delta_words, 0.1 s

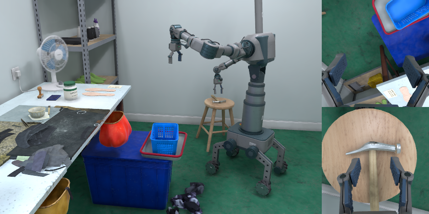R 556 823 2628, 7 94 -33, -98 0 -19, 54. L 100 398 1965, 0 100 0, -64 0 -77, 96. Base. Camera 1374, 0 35 94, 100 0 0

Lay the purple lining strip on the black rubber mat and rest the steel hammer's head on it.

R right 5 down 37 away 6 tipaway 0 close 2 L right 0 B500500500
